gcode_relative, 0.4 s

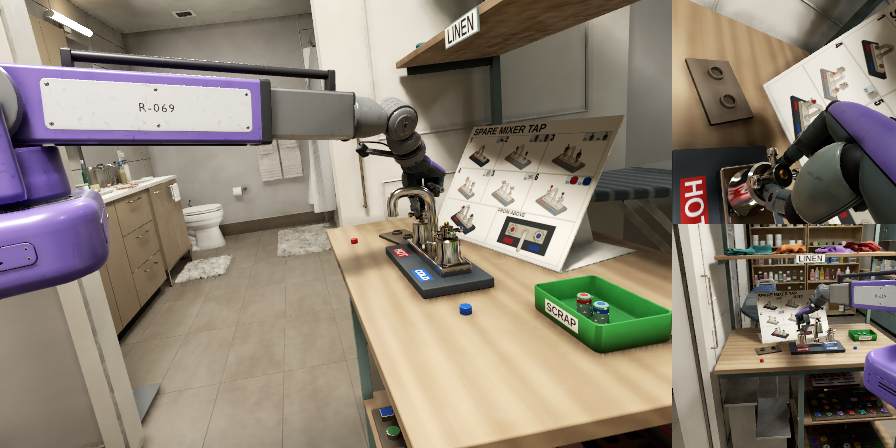R 743 19 111, 0 0 -100, 90 44 0, 0, tips 15 34 122, 15 65 123, 7 33 70, -8 29 64, -17 31 57. Base. Camera 180 -666 304, 45 87 -22, 87 -48 -13

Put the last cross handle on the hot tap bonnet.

G91 G1 X-0.5 Y0.3 Z-4.7 A0.0 B0.0 C0.0 S0.0
M100 (thumb) -1.1 -15.8 6.0
M100 (index) -1.8 14.9 2.9
M100 (ring) 0.2 -0.8 1.6
